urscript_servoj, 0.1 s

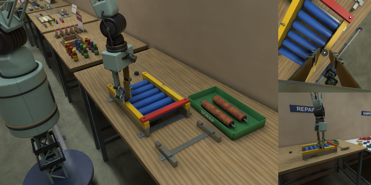R joints 48 36 129 0 15 15, 421 -430 111, 0 0 -100, -89 -45 0, 43. Torso joints 244. Base. Camera 71 -1301 715, 37 76 -54, 86 -49 -10
servoj([0.8339, 0.6253, 2.2567, 0.0076, 0.2580, 0.2607])
rq_move(193)
set_torso([0.244])
set_base([0.000, 0.000, 0.0000])

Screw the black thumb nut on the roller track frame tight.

servoj([0.8341, 0.6256, 2.2560, 0.0085, 0.2594, -0.0811])
set_base([0.000, 0.000, -0.0001])
